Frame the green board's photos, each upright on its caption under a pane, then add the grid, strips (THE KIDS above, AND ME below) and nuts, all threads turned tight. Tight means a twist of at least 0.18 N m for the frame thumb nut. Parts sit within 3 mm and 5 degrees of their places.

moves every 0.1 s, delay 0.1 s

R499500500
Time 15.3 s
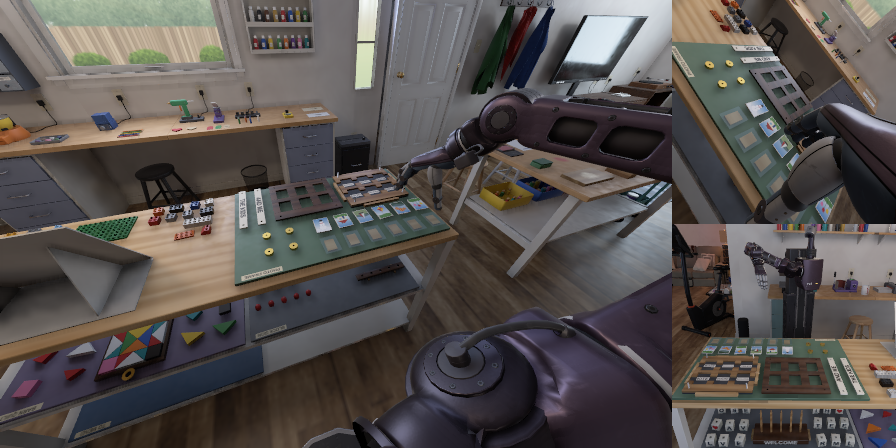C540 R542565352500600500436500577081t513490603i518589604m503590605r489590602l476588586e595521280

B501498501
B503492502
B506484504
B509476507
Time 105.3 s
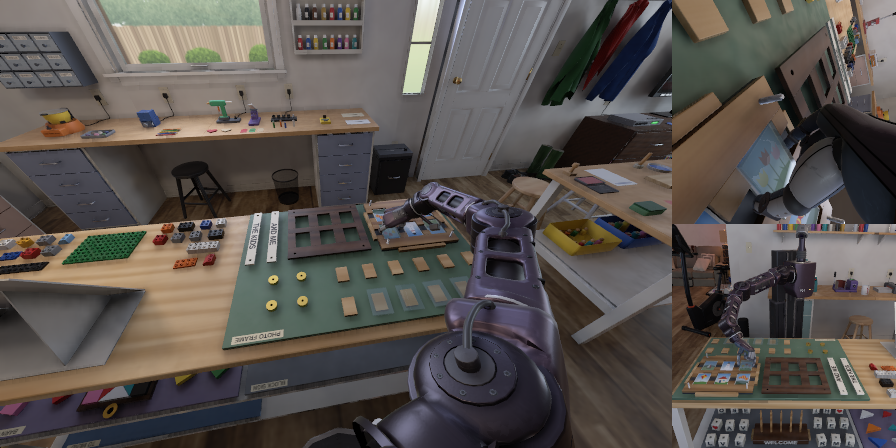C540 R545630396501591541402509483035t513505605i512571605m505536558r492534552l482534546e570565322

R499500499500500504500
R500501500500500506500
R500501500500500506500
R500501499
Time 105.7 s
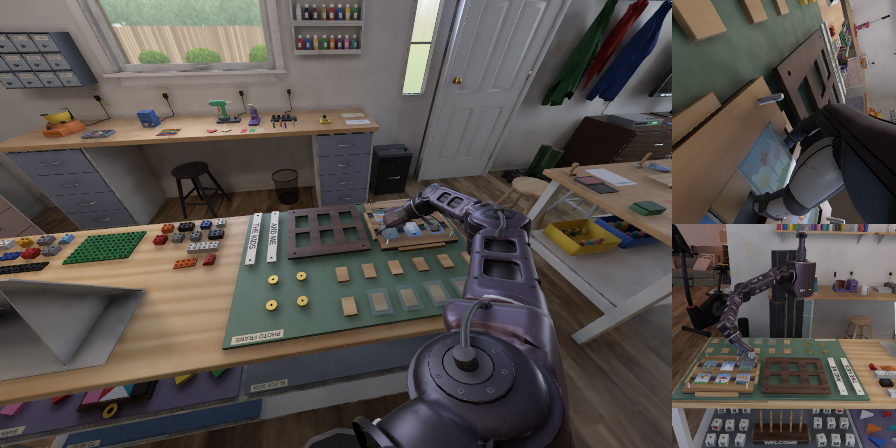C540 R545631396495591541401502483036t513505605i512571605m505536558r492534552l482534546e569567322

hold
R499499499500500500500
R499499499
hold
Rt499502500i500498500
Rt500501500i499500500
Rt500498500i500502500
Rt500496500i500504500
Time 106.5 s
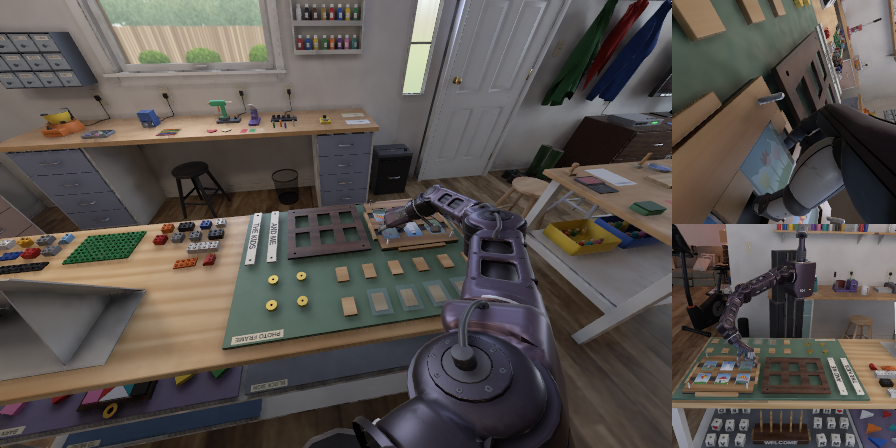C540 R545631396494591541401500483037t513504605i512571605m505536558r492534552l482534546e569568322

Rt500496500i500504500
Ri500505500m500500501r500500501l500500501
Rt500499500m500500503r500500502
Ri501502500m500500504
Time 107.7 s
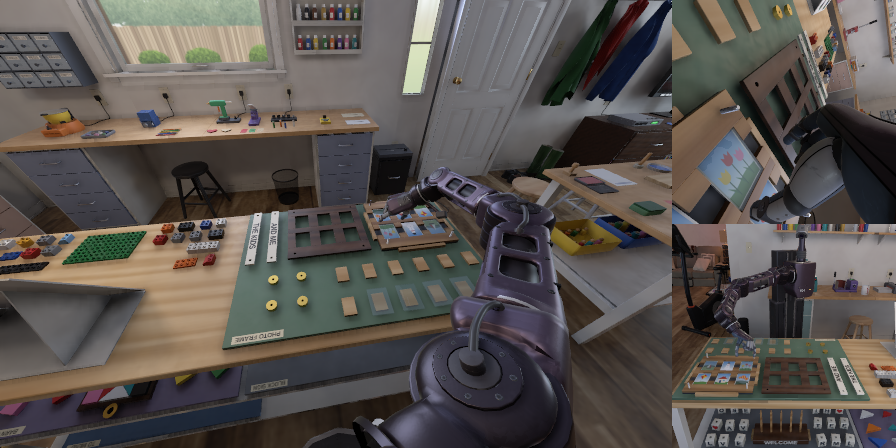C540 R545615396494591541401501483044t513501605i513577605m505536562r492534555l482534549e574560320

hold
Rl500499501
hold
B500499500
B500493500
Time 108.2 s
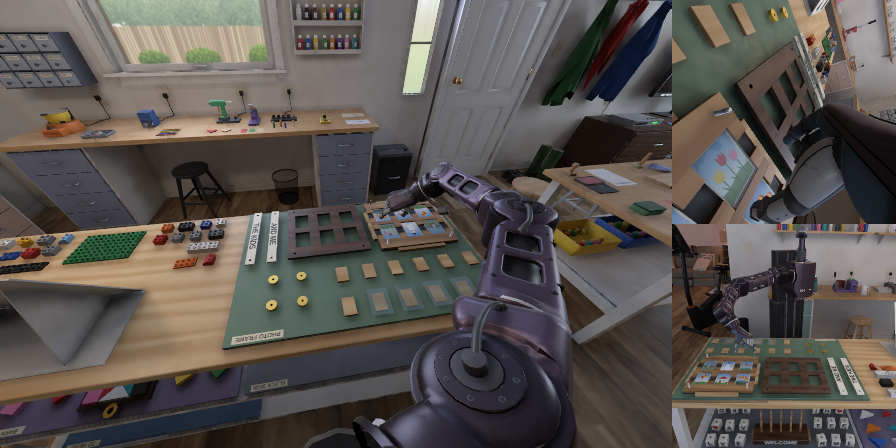C540 R545614396494591540401500484044t513501605i513577605m505536562r492534555l482533550e574560320

B500481500
B501468501
B501458501
B501453501
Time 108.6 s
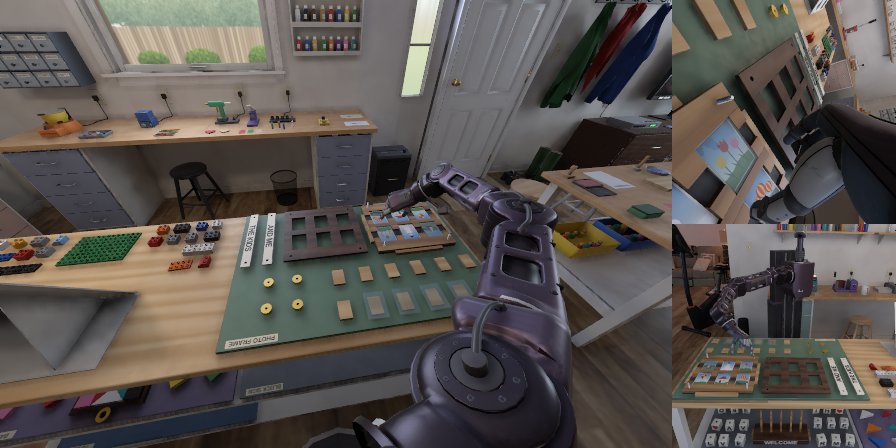C540 R546614396494591540401501484044t513501605i513577605m505536562r492534555l482533550e576561323

B500452501
B501456501
B501465501
B500477501
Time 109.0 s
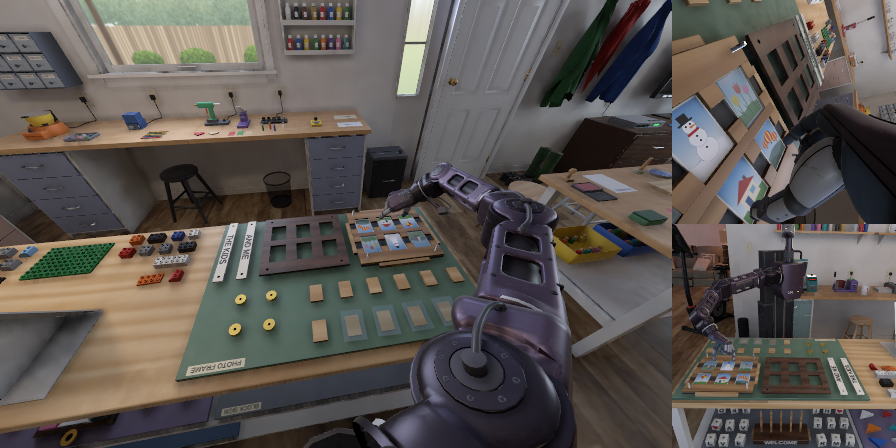C540 R545615396493591540401500484044t513501605i513577605m505536562r492534555l482533550e574560321

hold
hold
hold
hold
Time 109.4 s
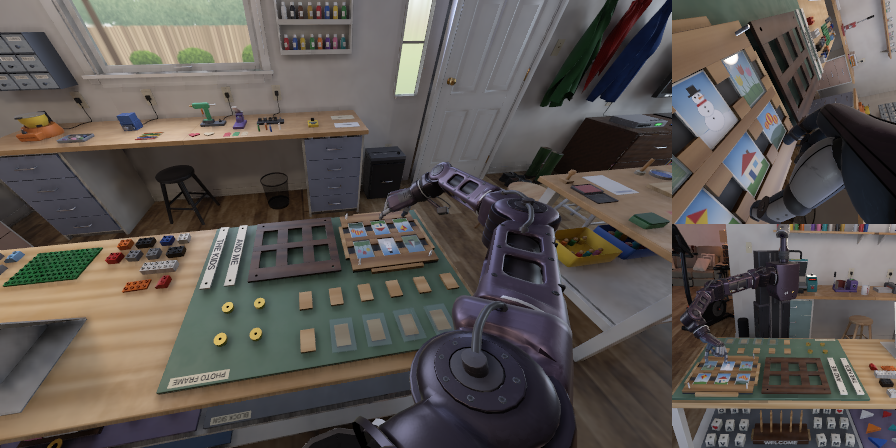C540 R545614396494591540401501483044t513501605i513577605m505536562r492534555l482533550e574560320

hold
hold
hold
hold
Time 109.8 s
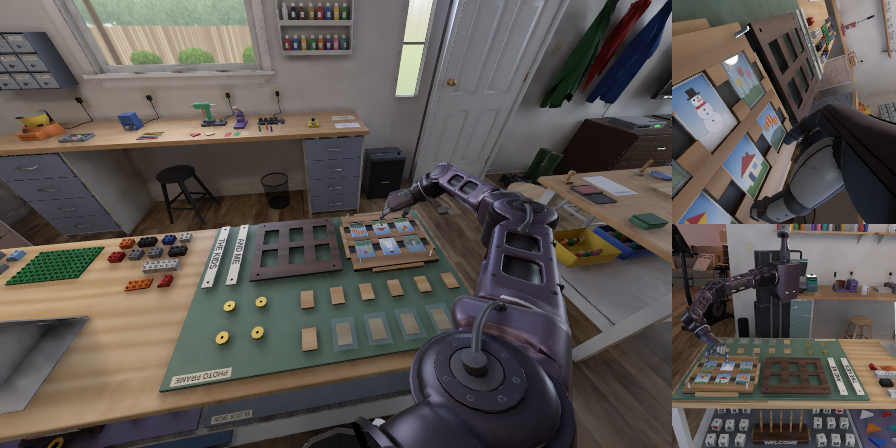C540 R545615396494591540401500484044t513501605i513577605m505536562r492534555l482533550e574560320

hold
R499499499
hold
R500499497
R502499488499500500500
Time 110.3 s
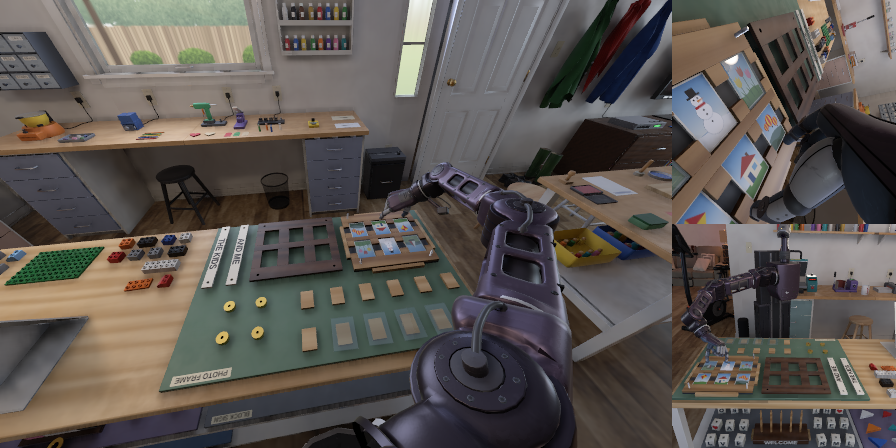C540 R545614396494591540401500483044t513501605i513577605m505536562r492534555l482533550e574560320

R506499476
R510499459497500499500
R513499447496500499500
R514499441495500500500
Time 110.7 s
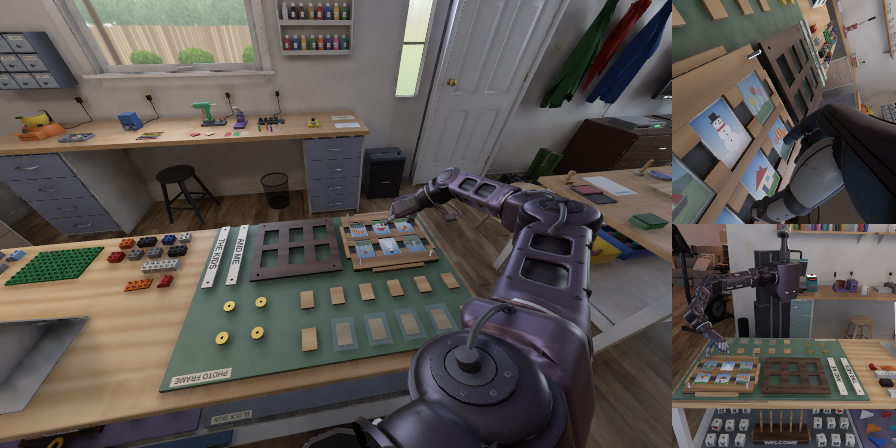C540 R549614382495593537401501484044t513501605i513577605m505536562r492534555l482533550e585553310

R514500440495500500500
R514503440495500500500
R514507441495500499500e519481463
R515510441495500499500e519492461
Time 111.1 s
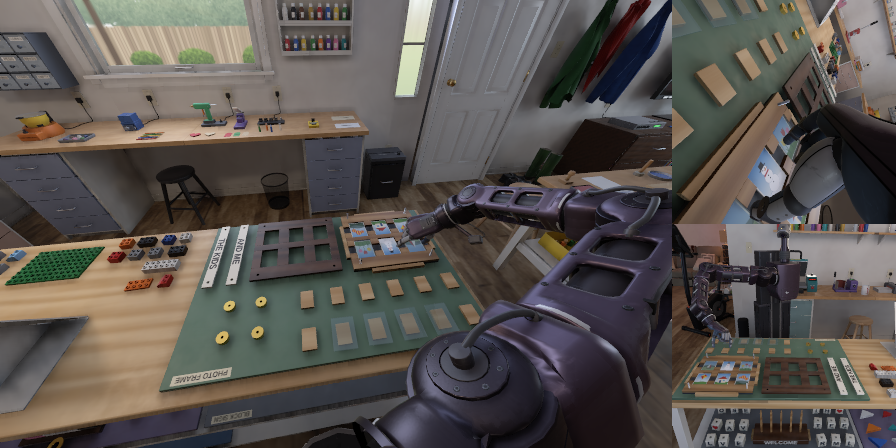C540 R555615359496595532401501484044t513501605i513577605m505536562r492534555l482533550e595541296

R514511441495500500500e517497461
R514512441495500500500e515497459
R514513442495500499500e512498460
R513513443494500499500e509497463
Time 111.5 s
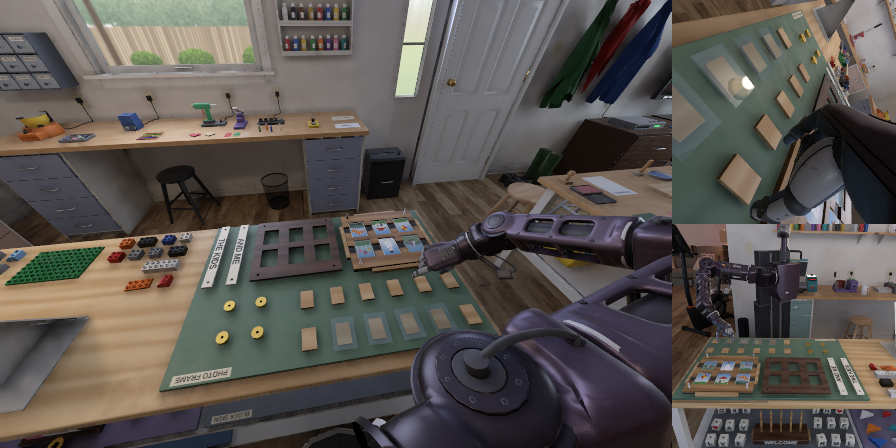C540 R561620336496596526401500485044t513501605i513577605m505536562r492534555l482533550e601539279

R512513446495500500500e506495467
R509512460496500500500e503496478
R505511477e502501488
R502508491
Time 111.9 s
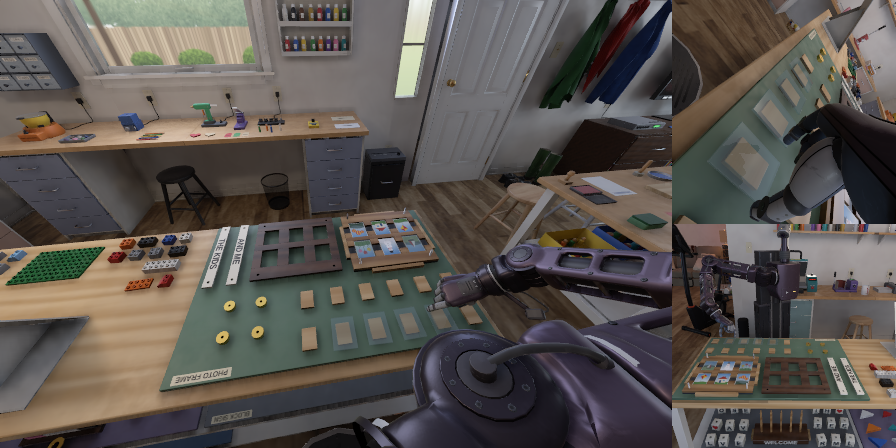C540 R565625319497598521401500485044t513501605i513577605m505536562r492534555l482533550e603538269

hold
R499500500
hold
hold
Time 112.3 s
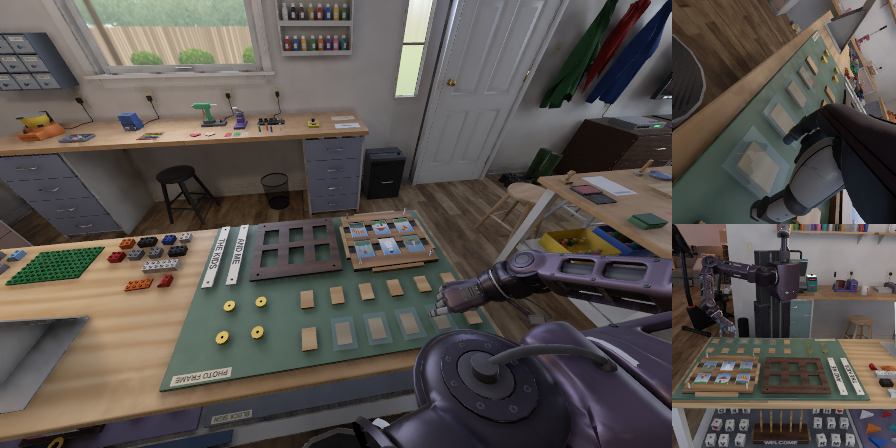C540 R566626318497598521401500485044t513501605i513577605m505536562r492534555l482533550e603538269

R499500500
hold
R497504500
R494508499
R495514499499499499500
R497516500
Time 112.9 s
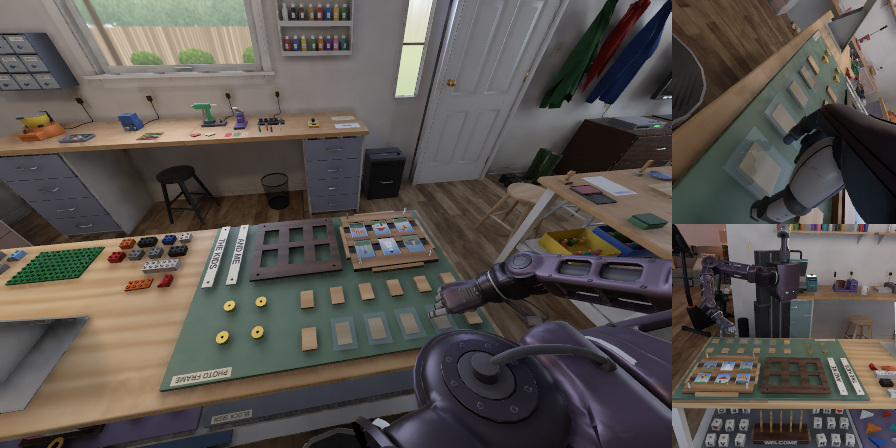C540 R565628318497598521401500485044t513501605i513577605m505536562r492534555l482533550e603540271

R499512500
hold
hold
R498499500
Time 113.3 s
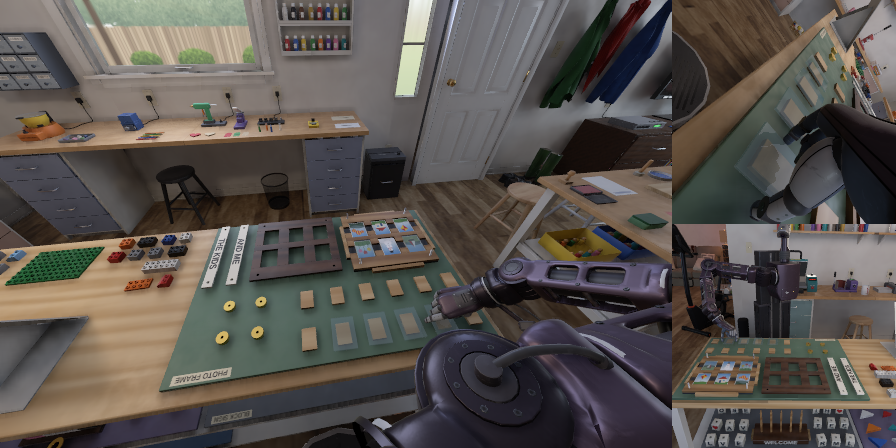C540 R565632318497598520401500484044t513501605i513577605m505536562r492534555l482533550e603542272

hold
Rt500510500i500490500
Rt500504500i500496500l501500499
Ri500497500l501500500
Ri500499500
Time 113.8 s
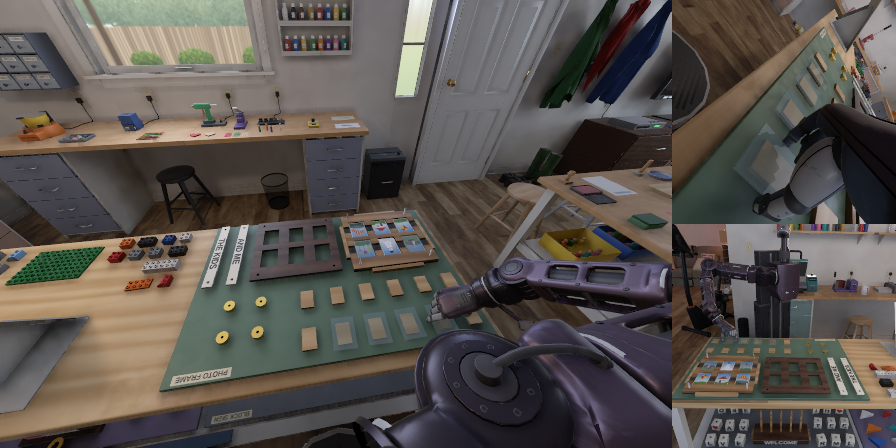C540 R564632318497598520401500484037t512505605i513573606m505536562r492534555l482533550e603542272

Rt500503500i500495500m500500499r500500499l500500499
Rm500500498r500500498l500500498
R499499500t500504500m500500497
R499497500t500504500i500496500r500500498l500500498
R499491500m500500498r500500498
R499484500m500500498l500501498
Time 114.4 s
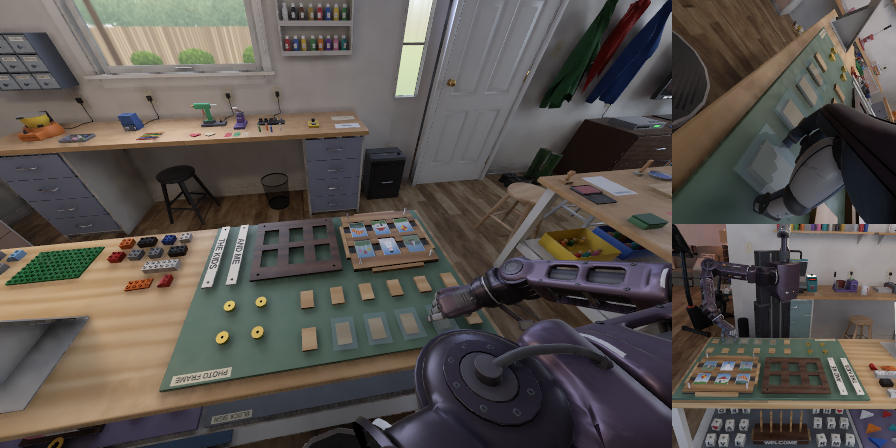C540 R565632318497598520401500484035t512506605i512571605m505536559r492534553l482533548e603541271

R497478503
R495474509
R491477521501500500500
R486484537502500499500e495498526
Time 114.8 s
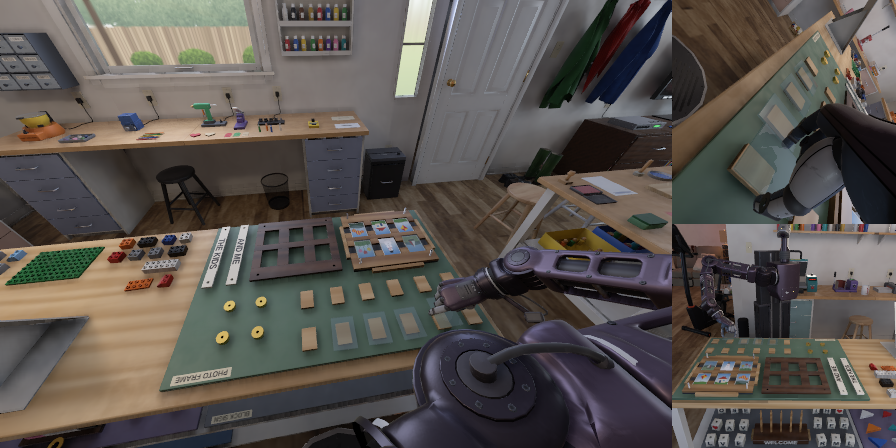C540 R564623320497598520401501484035t512506605i512571605m505536558r492534552l482534546e602537271

R482492549502500498500
R479498554502500498500
R479500554503500498500
R479500554503500498500
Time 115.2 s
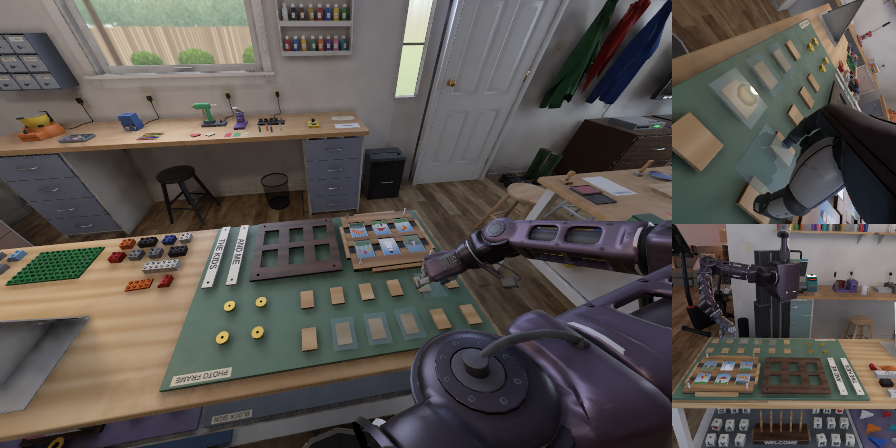C540 R557620339499597523401503483035t512506605i512571605m505536558r492534552l482534546e599540287

R479499554503501498500
R479499555503501498500
R480500554503500497500
R480500554503500497500
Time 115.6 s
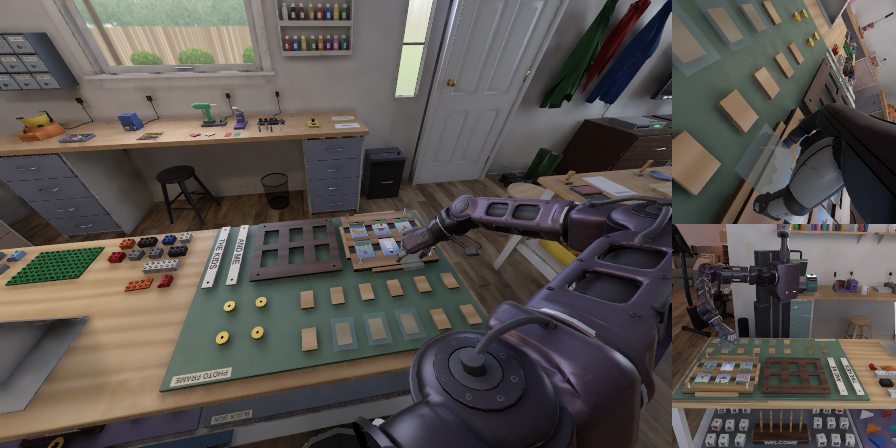C540 R549620361502597526401506484035t512506605i512571605m505536558r492534552l482534546e591548303

R482502546503500498500
R487507534
R493508519502500499500
R497504508
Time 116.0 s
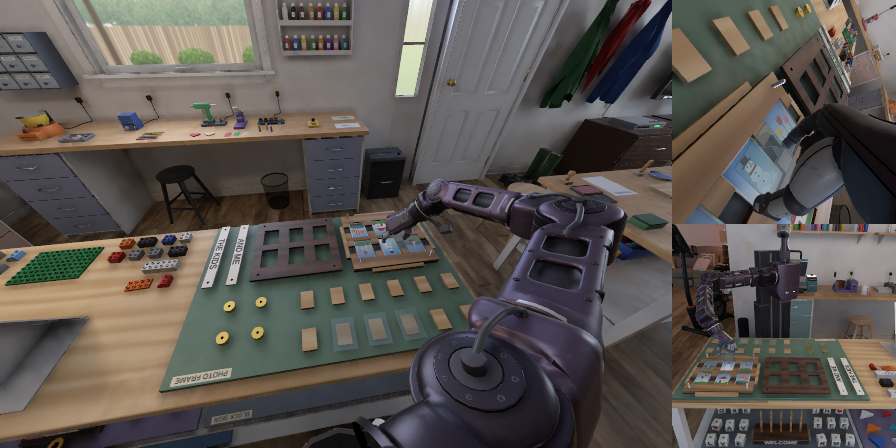C540 R543622377504596528402508484035t512506605i512571605m505536558r492534552l482534546e583555313

hold
hold
hold
R499507499
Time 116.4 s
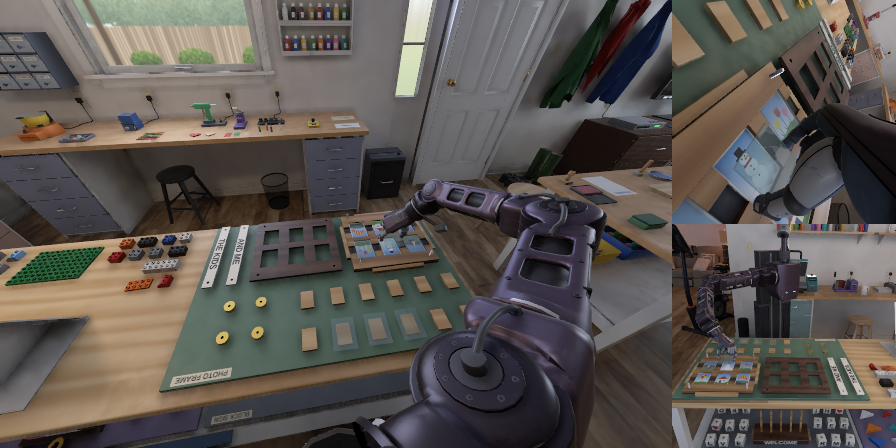C540 R542623379504596529402509484035t512506605i512571605m505536558r492534552l482534546e582556313

R499514499
R499517499
R500514499
R499510499
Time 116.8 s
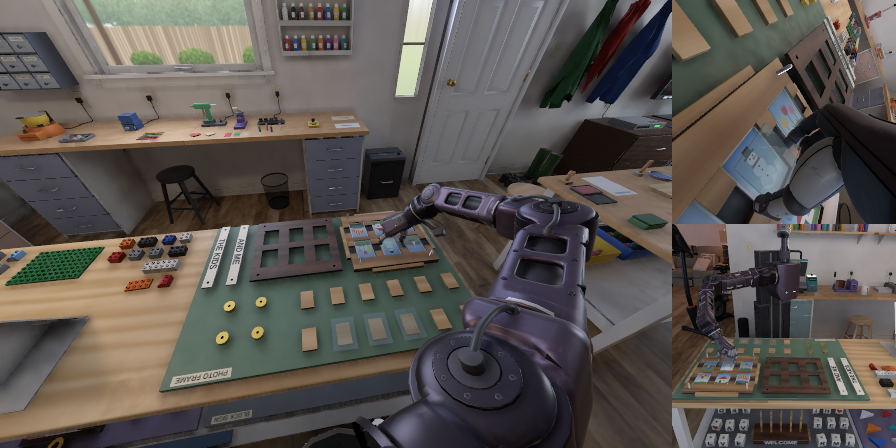C540 R542628379504596529402509484035t512506605i512571605m505536558r492534552l482534546e581557314

R499506499
R499502498
R500501497499500499500
R500500498496500499500
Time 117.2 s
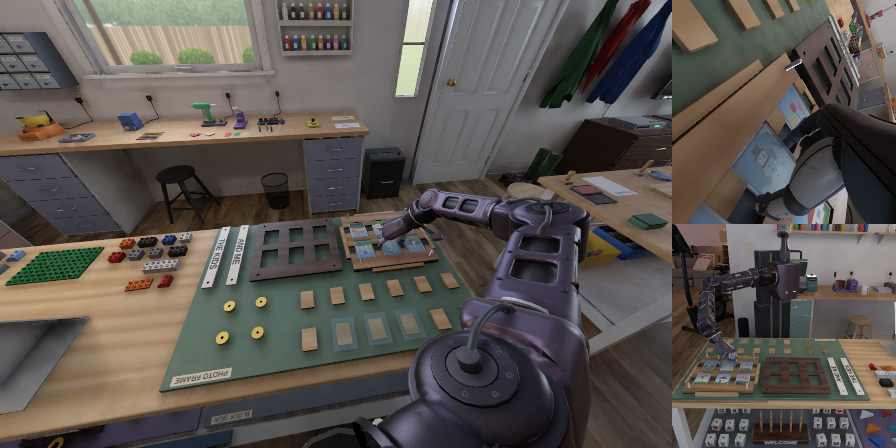C540 R542630378504596529402509484035t512506605i512571605m505536558r492534552l482534546e581558315

R499500500493500499500
R497500500494500499500
R496500500
R498501499499500502500
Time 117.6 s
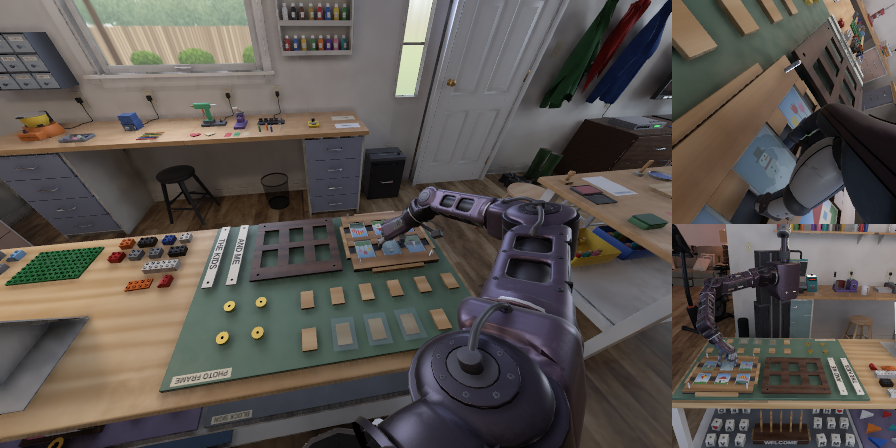C540 R542630378505597522402509484035t512505605i512570605m505536558r492534552l482534546e579559316

R499502499499500505500
R500502499499500506500
R500502500499500505500
R500502500499500503500
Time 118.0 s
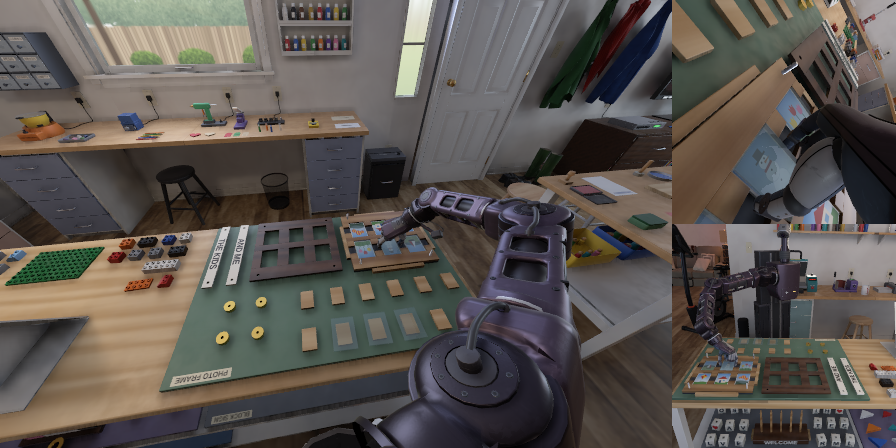C540 R542631378499598521401503484036t512505605i512570605m505536558r492534552l482534546e578560317

hold
R499501499500500500500
hold
hold
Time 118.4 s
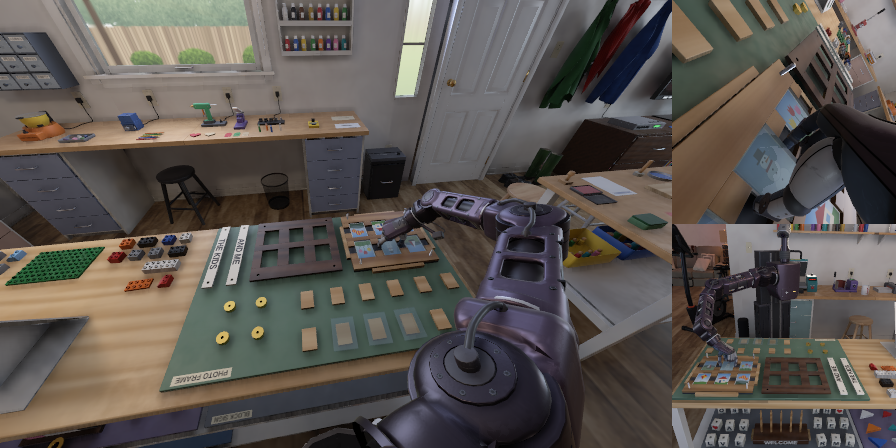C540 R542631378497598520401500484036t512505605i512570605m505536558r492534552l482534546e578561317

Rt500502500i501498500
Rt501500500i501500500
Rt500498500i500502500
Rt500496500i500505500
Rt500496500
R499500500i500505500
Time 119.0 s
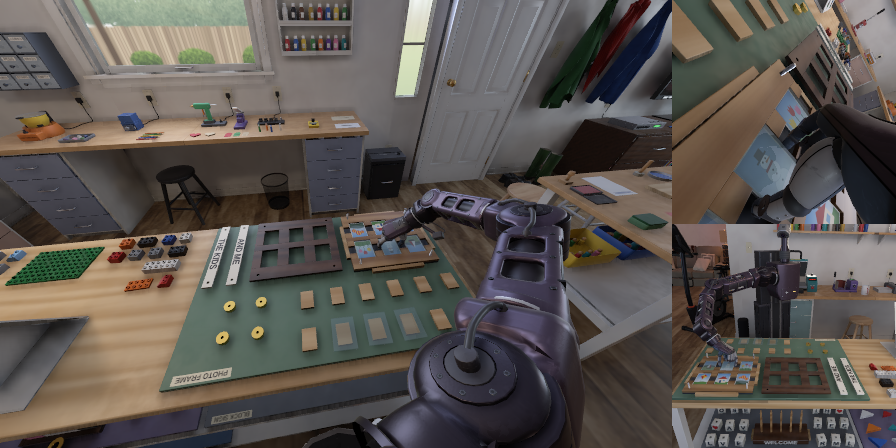C540 R542631378497598520401500484041t512501604i512573605m505536558r492534552l482534546e578561317

Rt500499500i500504500
R499500500t500501500
R499494499i500503500
R499484499
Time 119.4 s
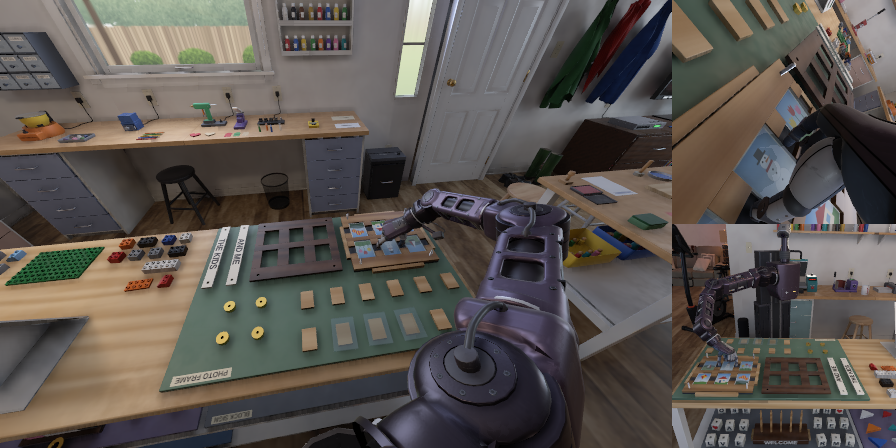C540 R542631378497598520401501484043t512501604i512576605m505536558r492534552l482534546e578560317

R500475494501500500500m500500501r500500501l500500501
R500472486i501500500m500500503r500500502
R501478472503500501500m500500504
R501488456504499501500r500500502l500500501
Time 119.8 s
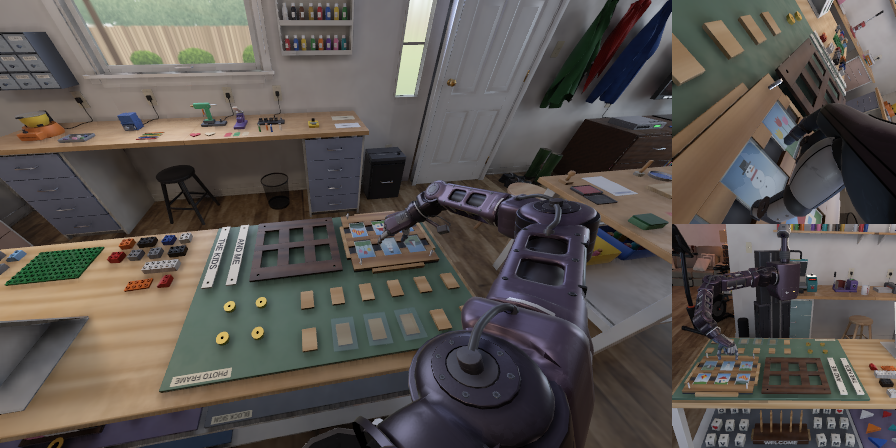C540 R542621373497598522401501484043t512501604i512577605m505536560r492534553l482534547e584554311

R502497444505499501500r500500502l500500501
R502499440505499501500m500500501l500500501
R502500441505500501500l500500501
R502500441505500501500r500500501
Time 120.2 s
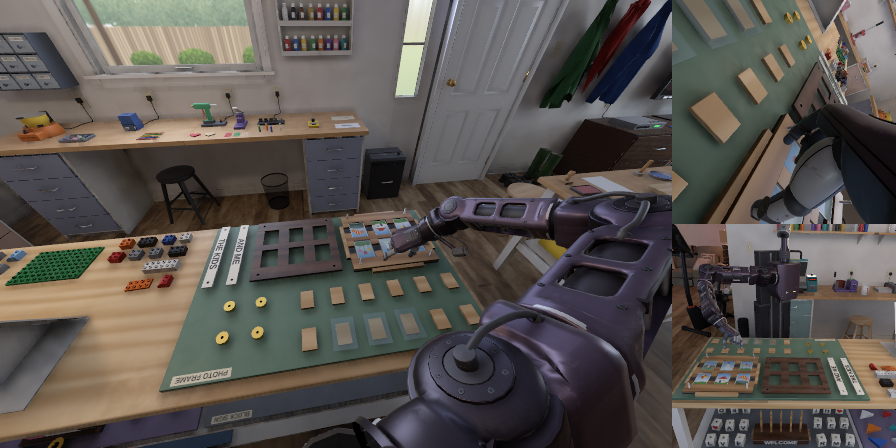C540 R543620351496596529401501483043t512501604i513577605m505536562r492534555l482534548e594542296

R502500441505499501500
R502500441505499501500l501499501
R502501442505499502500
R501502444505499502500
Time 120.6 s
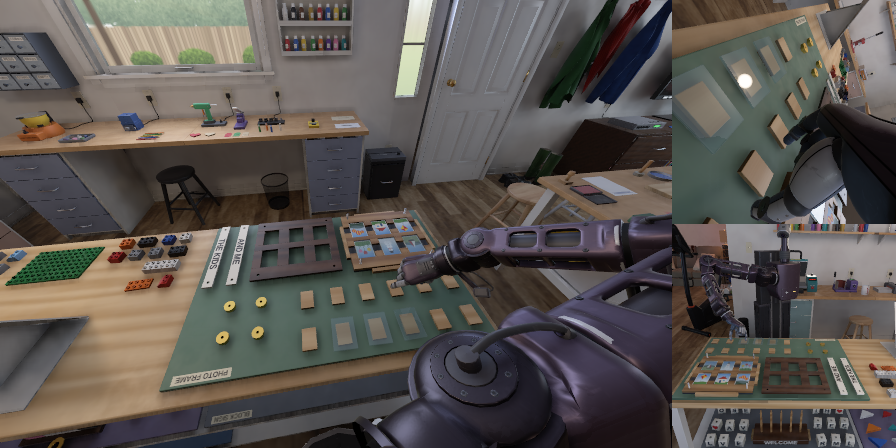C540 R545621329494593536402501483043t512501604i513577605m505536562r492534556l482533549e600535280

R500508454504499501500
R500517470
R499519485500500500500
R499512495
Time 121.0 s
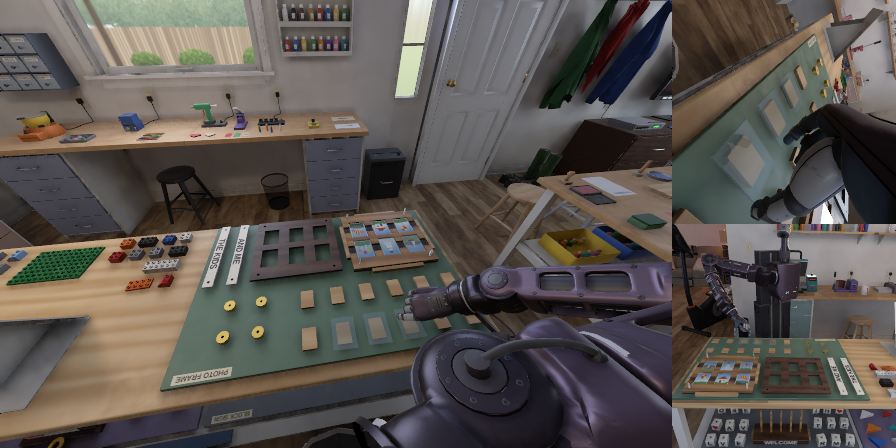C540 R546626315493591540402500482043t512501604i513577605m505536562r492534556l482533550e602537271

hold
R499500500
hold
hold
hold
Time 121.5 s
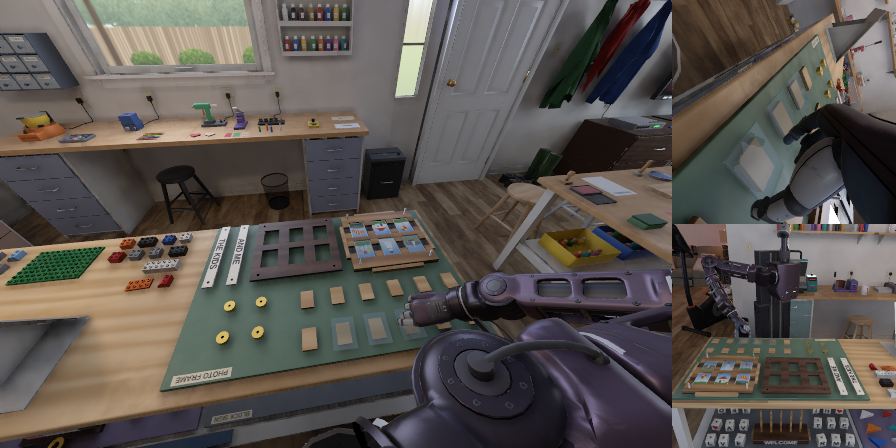C540 R546627315493591540402500482043t512501604i513577605m505536562r492534556l482533550e602538271

R499500501
R498500502
hold
hold
R499500500
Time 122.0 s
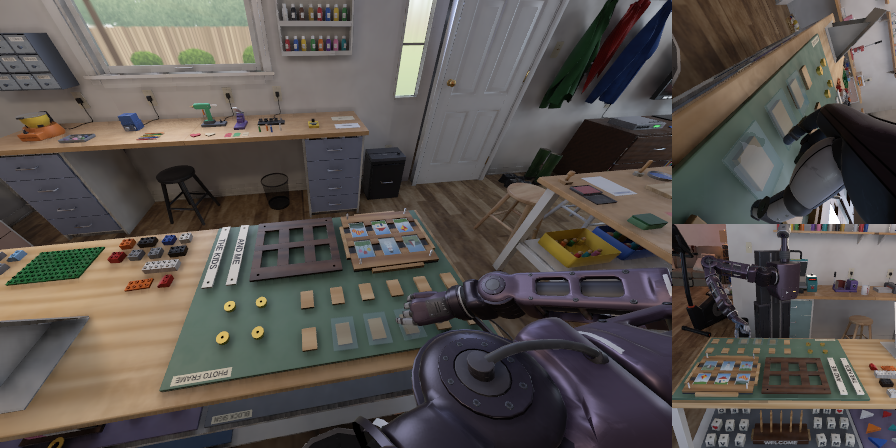C540 R545627315493592540402500482043t512501604i513577605m505536562r492534556l482533550e602538271

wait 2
R497504499
R495508499
R495514499
R497516500
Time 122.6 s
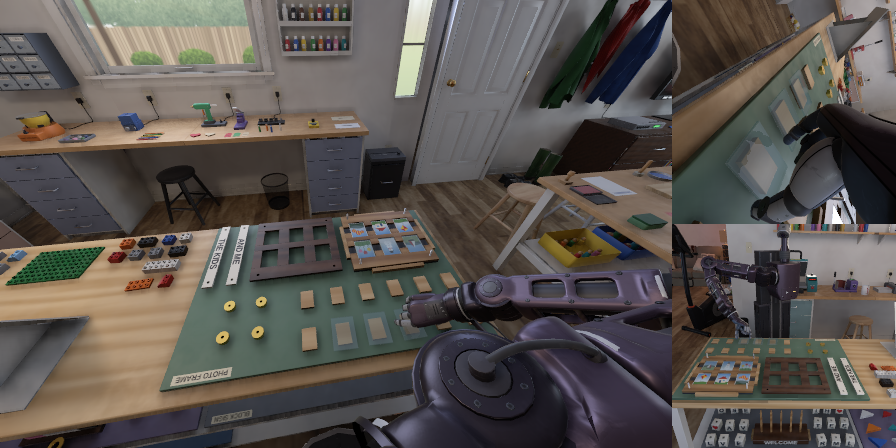C540 R544630315493592540402500482043t512501604i513577605m505536562r492534556l482533550e603540273

R498512500
hold
hold
hold
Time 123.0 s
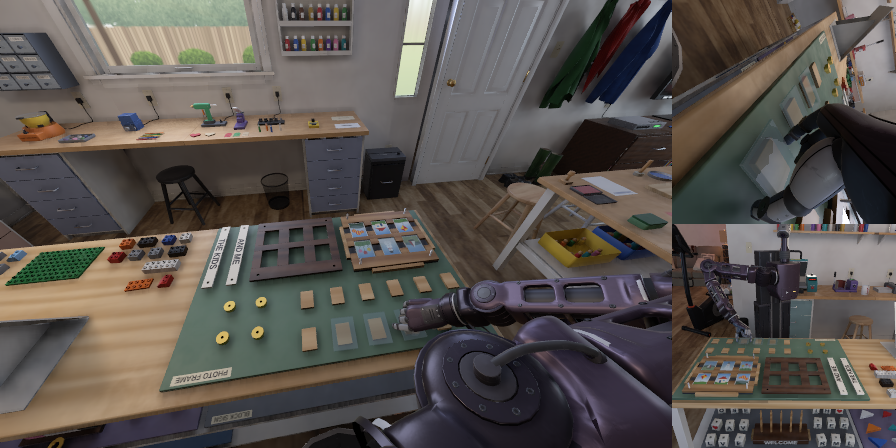C540 R544633315493592540402500482043t512501604i513577605m505536562r492534556l482533550e603543275

hold
Rt500506500i500494500
Rt500502500i500498500
R499499500t500505500i500496500m500500498r500500498l500500499
Rt500504500i500496500m500501500r500500499l500500501
Rr499500500l500500501
Rt501499500i500499500r500500501
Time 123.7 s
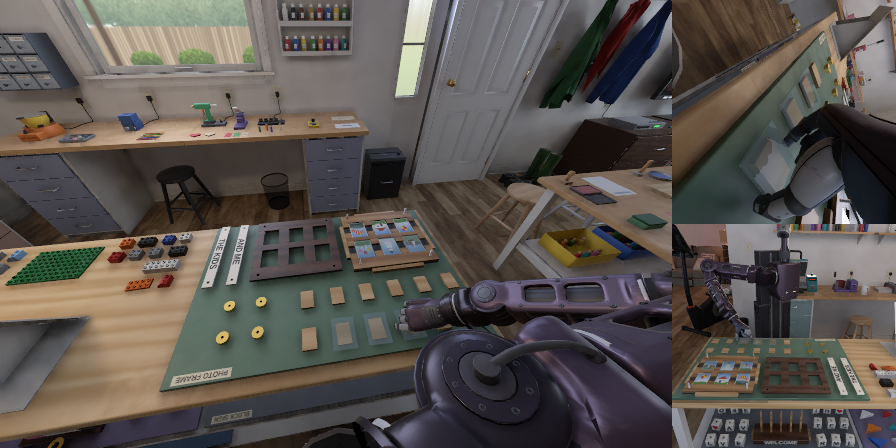C540 R544633315493592540402500482036t512506604i513572605m505537562r492534555l482533550e603542274

Rt500503500i500496500m500500499r500500499l500500499
Rm500500498r500500498l500500498
Rt500505500i500496500m500500497
Rt500505500i500496500m500500497r500500498l501500498
Ri500495500r500500498
R499498500l500501498
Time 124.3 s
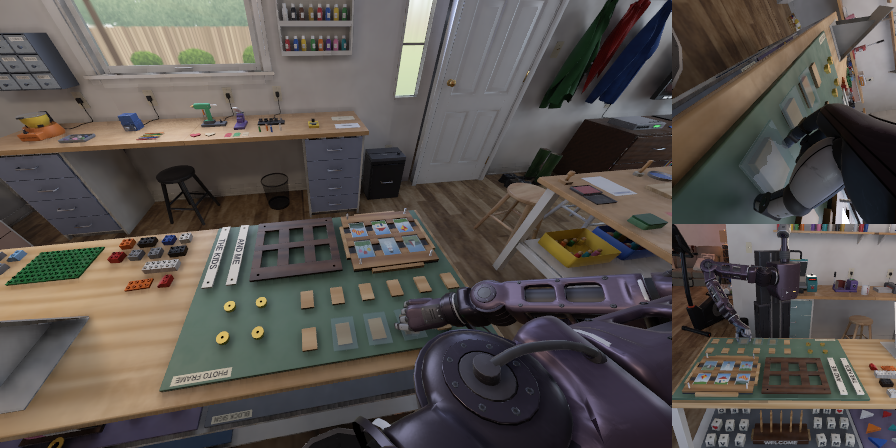C540 R544633315493592540402500482035t512506604i512572605m505537559r492534553l482533548e603542274

R499495500m500500499r500501498
R499488500
R498481501
R496476505501500500500
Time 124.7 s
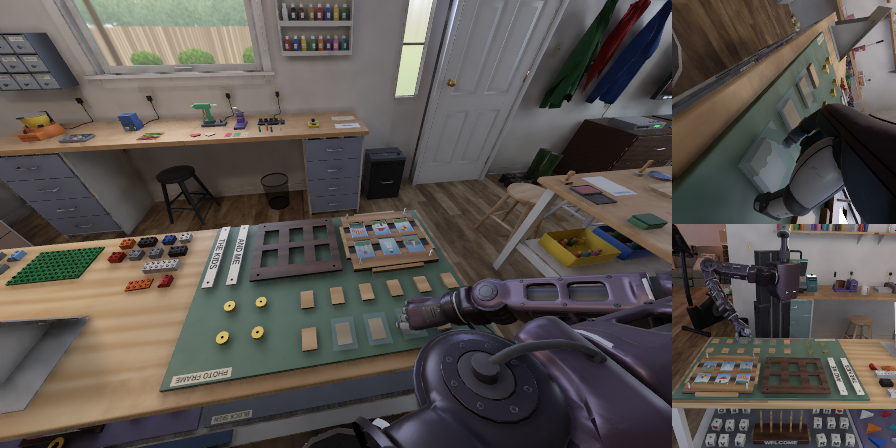C540 R544630315493592540402500482035t512506604i512572605m505537557r492535551l482534546e602539273

R494474513
R490480529501500499500
R486488545501501499500e489494538
R482495555502501499500e486502548
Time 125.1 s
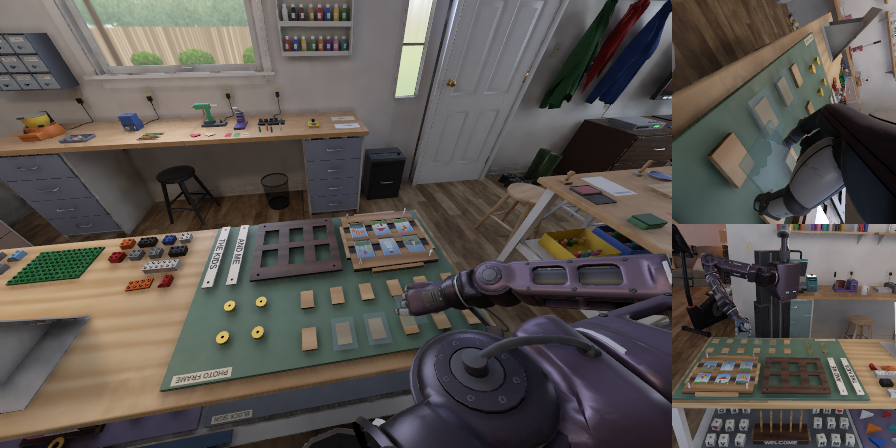C540 R542621323494591541402501482035t512506604i512572605m505537557r492535551l482534546e600534280

R481498556502501499500e486508544
R481499556502500498500e485513542
R481500556502500498500e484516540
R482500556503500498500
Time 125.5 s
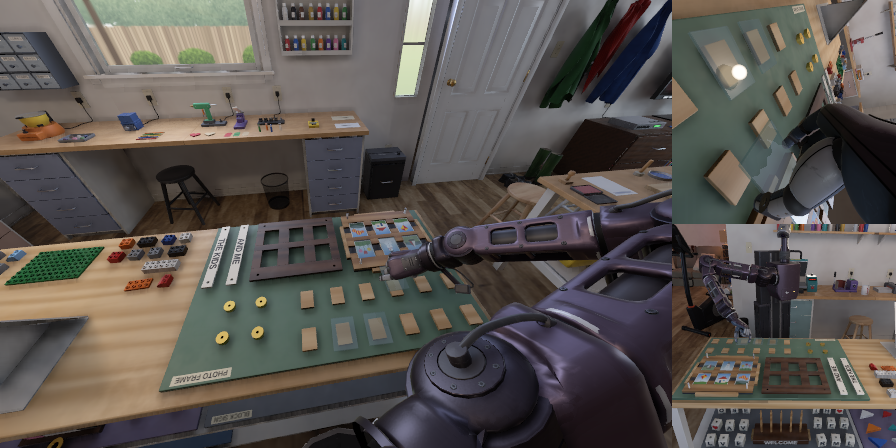C540 R535620345495591542402503482035t512506604i512571605m505537557r492535551l482534546e593538296

R482500556503501499500
R482500555503501499500
R482499555
R482499556502500498500
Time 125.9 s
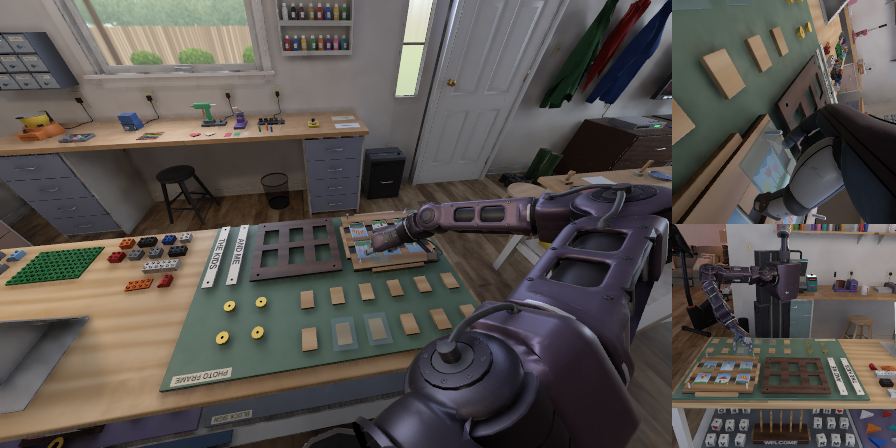C540 R528620367497589545402505483035t512506604i512571605m505537557r492535551l482534546e586549309

R482499556502500498500
R482499556503501498500
R484500552503501498500
R487505541
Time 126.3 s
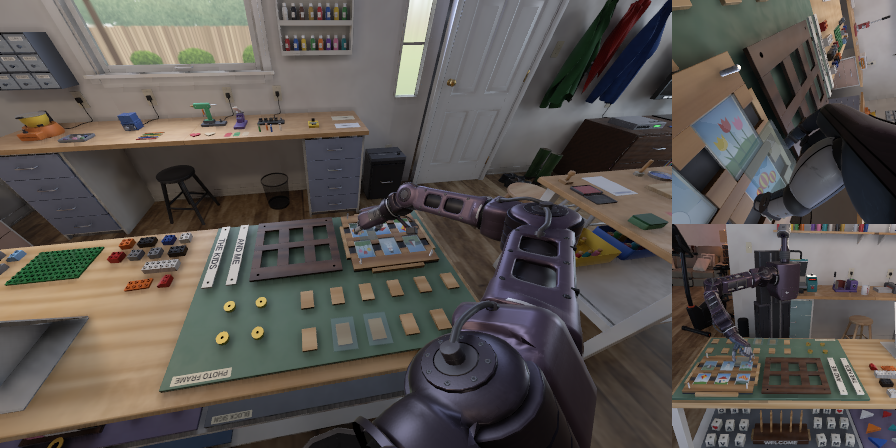C540 R521620389499589546402507484035t512506604i512571605m505537557r492535551l482534546e573564320

R491508527502500498500
R495507513
hold
Rt499505500i501495500
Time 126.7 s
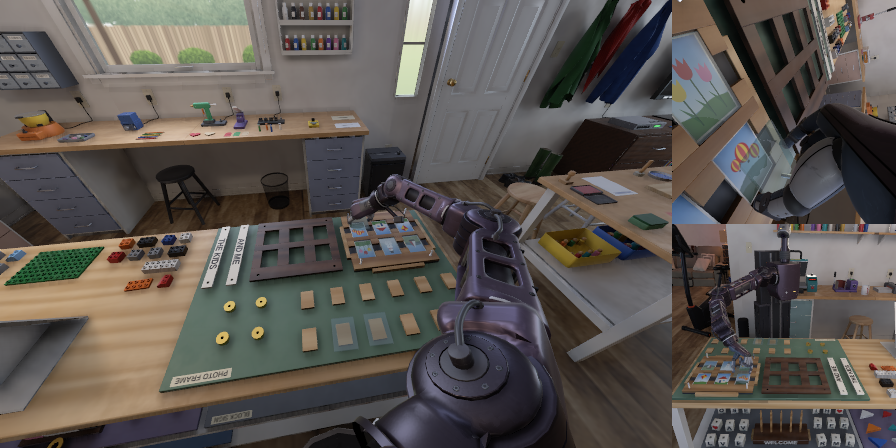C540 R518623399500588548402509484035t512506604i512571605m505537557r492535551l482534546e566569324

hold
R500499499
R500503499
R500509499
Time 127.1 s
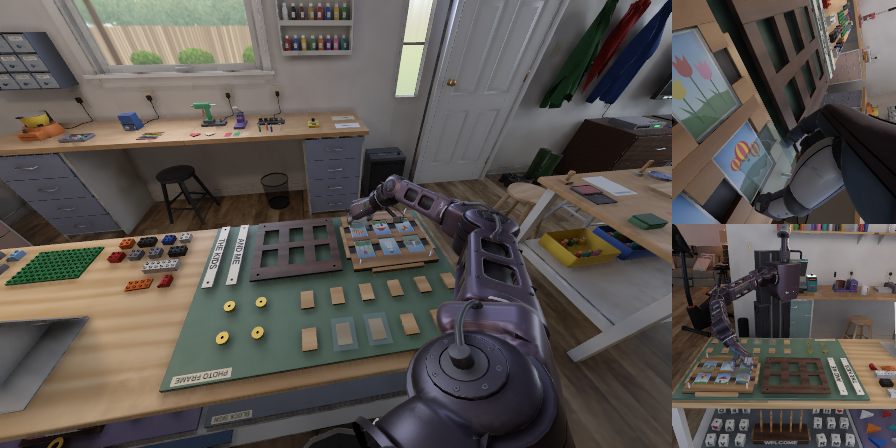C540 R518623399500588548402509484035t511506604i513571605m505537557r492535551l482534546e566569324

R500514499
R500515499
R500512499
R499508499
